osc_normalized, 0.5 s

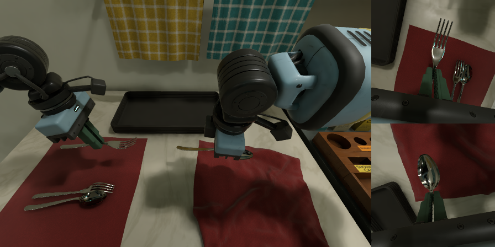R 459 -85 885, 18 -2 -98, -97 14 -18, 5. L 475 222 893, 1 -21 -98, -100 -4 0, 6. Base. Head 0 45. Camera 227 0 1207, 71 0 -71, 0 -100 0

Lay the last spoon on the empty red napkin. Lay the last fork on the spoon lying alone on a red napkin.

[-0.136, 0.139, -0.015, -0.003, 0.003, -0.023, 1.00, -0.111, -0.041, -0.011, -0.012, -0.005, -0.267, 1.00, 0.000, 0.000, 0.000, 0.000, 0.000]
